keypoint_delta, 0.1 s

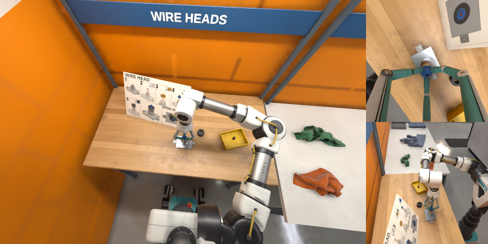R 7 810 325, 0 100 -1, 88 0 47, 18, tips 0 -17 198, 14 7 199, -13 7 199. Base. Head 5 62. Camera 903, 0 89 47, 100 0 0

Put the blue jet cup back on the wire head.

R500505500513500507487500493t500508497i487492495m512492495
